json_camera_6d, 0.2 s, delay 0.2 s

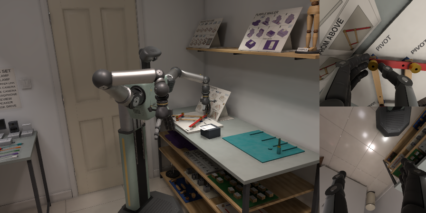R 22 136 1381, 5 96 26, 52 -25 82, 126, tips 0 -75 145, 23 74 147, 0 74 147, -23 74 147. L 431 58 2400, 5 96 27, -52 25 -82, 22, tips 0 21 145, 23 -16 147, 0 -18 147, -23 -18 146. Base. Camera 800, -5 -96 -27
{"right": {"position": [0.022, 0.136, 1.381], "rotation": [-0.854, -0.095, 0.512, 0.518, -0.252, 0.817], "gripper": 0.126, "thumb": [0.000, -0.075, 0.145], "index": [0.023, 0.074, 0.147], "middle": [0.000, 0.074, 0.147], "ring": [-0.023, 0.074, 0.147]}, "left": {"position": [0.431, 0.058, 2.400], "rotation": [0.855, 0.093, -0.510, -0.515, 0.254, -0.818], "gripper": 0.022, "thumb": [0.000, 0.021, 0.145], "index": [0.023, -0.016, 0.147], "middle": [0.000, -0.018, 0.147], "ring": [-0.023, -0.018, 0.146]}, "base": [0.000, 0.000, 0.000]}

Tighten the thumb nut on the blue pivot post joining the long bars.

{"right": {"position": [0.022, 0.137, 1.381], "rotation": [-0.854, -0.095, 0.512, 0.518, -0.252, 0.817], "gripper": 0.126, "thumb": [0.000, -0.075, 0.145], "index": [0.023, 0.074, 0.147], "middle": [0.000, 0.074, 0.147], "ring": [-0.023, 0.074, 0.147]}, "left": {"position": [0.430, 0.058, 2.400], "rotation": [0.239, 0.244, -0.940, -0.970, 0.111, -0.218], "gripper": 0.005, "thumb": [0.000, 0.008, 0.140], "index": [0.023, -0.011, 0.145], "middle": [0.000, -0.010, 0.144], "ring": [-0.023, -0.013, 0.145]}, "base": [0.000, 0.000, 0.000]}
